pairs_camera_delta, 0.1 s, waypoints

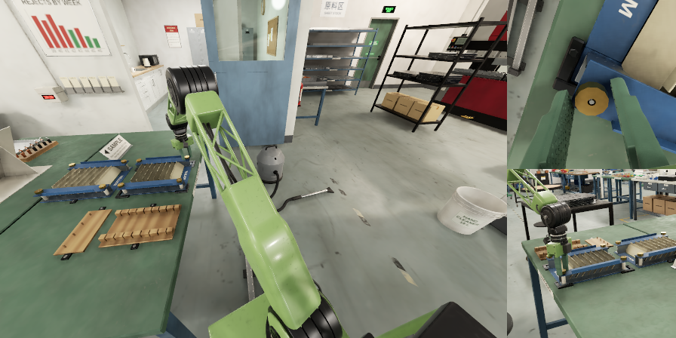R -411 -67 1050, 0 80 60, -68 44 -58, 36. Base. Camera 628, 0 -80 -60

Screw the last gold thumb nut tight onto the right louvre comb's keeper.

position x=+0 y=-1 z=+0 rotation rx=+0.0 ry=-6.8 rz=-5.1 | base forward=+0 left=+0 turn_left=+0.0
